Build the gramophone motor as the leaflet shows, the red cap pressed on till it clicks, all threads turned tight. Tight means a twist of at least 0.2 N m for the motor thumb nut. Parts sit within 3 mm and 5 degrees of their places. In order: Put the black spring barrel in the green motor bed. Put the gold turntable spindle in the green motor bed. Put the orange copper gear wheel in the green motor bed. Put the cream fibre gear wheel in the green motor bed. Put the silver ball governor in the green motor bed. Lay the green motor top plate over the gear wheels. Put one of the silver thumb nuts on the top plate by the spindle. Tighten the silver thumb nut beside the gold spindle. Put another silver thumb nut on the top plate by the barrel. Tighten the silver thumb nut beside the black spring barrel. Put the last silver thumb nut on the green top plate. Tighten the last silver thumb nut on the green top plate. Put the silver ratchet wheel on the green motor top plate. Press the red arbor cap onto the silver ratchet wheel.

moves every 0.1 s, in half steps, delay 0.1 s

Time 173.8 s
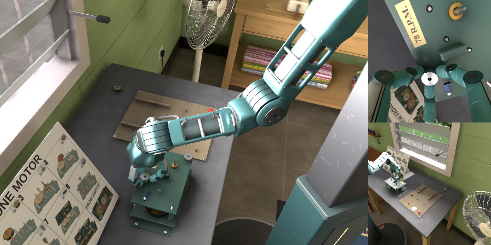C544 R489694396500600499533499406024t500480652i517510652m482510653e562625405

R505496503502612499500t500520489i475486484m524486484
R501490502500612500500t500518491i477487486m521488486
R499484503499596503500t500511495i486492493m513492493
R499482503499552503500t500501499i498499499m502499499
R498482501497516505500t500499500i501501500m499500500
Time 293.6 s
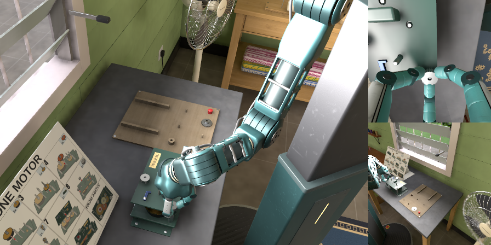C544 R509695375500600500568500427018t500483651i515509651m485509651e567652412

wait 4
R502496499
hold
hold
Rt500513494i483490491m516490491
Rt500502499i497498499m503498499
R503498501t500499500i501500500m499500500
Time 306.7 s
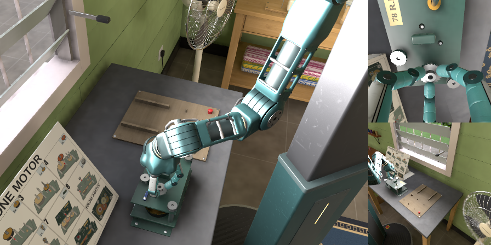C544 R500690386502600497567497425023t500483651i519511652m482510653e566641417

R503510501
R503510501
R503512501
R503512501
R503512501
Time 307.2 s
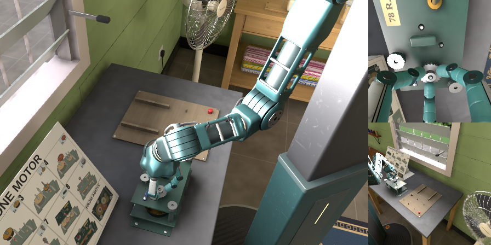C544 R500693386502600497567497425023t500483651i519511652m482510653e566641417

R503510501
R503510501
hold
hold
R503502501
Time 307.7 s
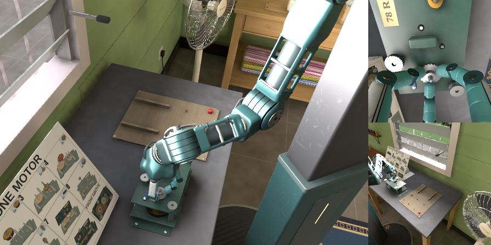C544 R500695386502600497567497425023t500483651i519511652m482510653e566641417

R503500501t500509495i483490491m517490490
Rt500497499i496497497m504498496
Rt500490501i505503500m495503499
Rt500488502i506504500m493504500
Ri507504501m492504501
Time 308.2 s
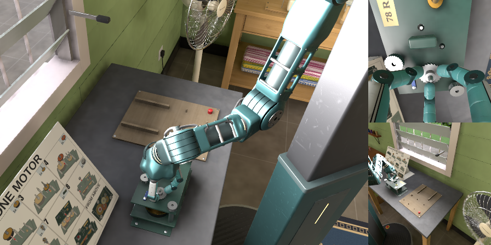C544 R500695386502600497567497425029t500478651i520512652m480511651e566641417

R504500501t500496501i503502501m496502501
Ri501500500
R506500498
hold
hold
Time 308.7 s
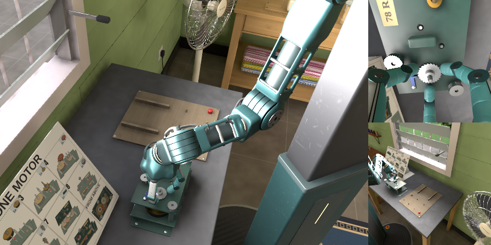C544 R500694385502600497567497425041t500471653i525514653m475514653e566641417

hold
R505480503
R507460508500502500500t500504500i498499500m503498500
R512448524t500504499i496498499m504498499
R520446542500504500500t500511496i487492495m513492495
R531460564500508500500t500502499i498499499m502499499
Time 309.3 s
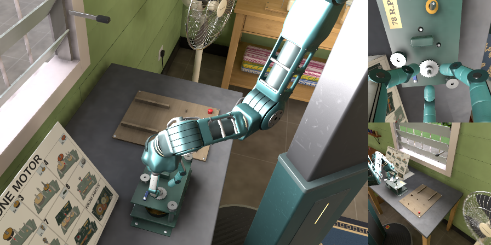C544 R501687387501600497566497425036t500474653i523513652m477513652e567641418

R537482585502510499500t500507498i492495497m508495497
R541502596502514499500t500496502i505503503m496503503
R542514598502516499500
R543520597502520499500
R543522596503522501500
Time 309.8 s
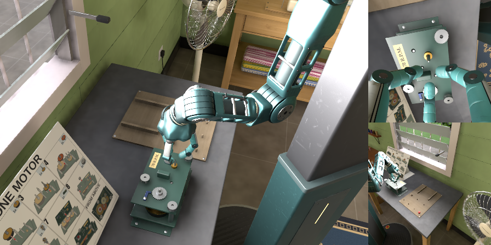C544 R510682409501600497557497418027t500477652i519511652m481511652e578644429

R541522596503526501500
R541522596502528499500
R541520596502532499500
R541520596503534501500
R541520596503536501500
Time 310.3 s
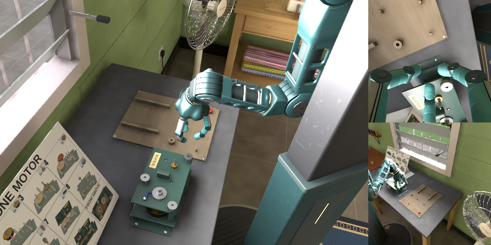C544 R520687435501600497535497406032t500476652i521512653m479512653e593645434

R540520594504536499500
R538520593504536499500
R538520593502536499500
R539520597502536499500
R540522599504534499500
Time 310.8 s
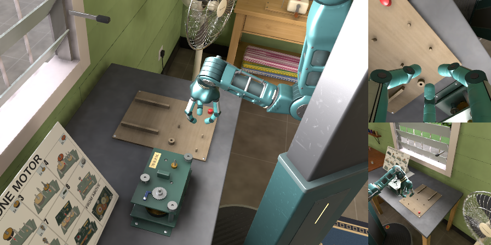C544 R531692460500600498502498400032t500476652i521512653m479512653e599644430

R540524601504532499500
R540526599504530499500
R535536590504524499500
R529544577502518499500
R520542550502512499500
